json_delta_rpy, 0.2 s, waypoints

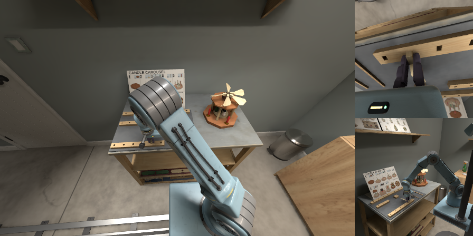R 410 326 43, -6 0 -100, -1 100 1, 11. Base. Camera 19 181 660, 68 -3 -73, -5 -100 0

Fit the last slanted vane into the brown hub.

{"arm": {"position": {"x": 0.2, "y": 0.7, "z": 0.3}, "rotation": {"roll": 0.0, "pitch": -0.1, "yaw": 0.0}, "grip": 0.00}, "base": {"forward": 0.0, "left": 0.1, "turn_left": 0.0}}
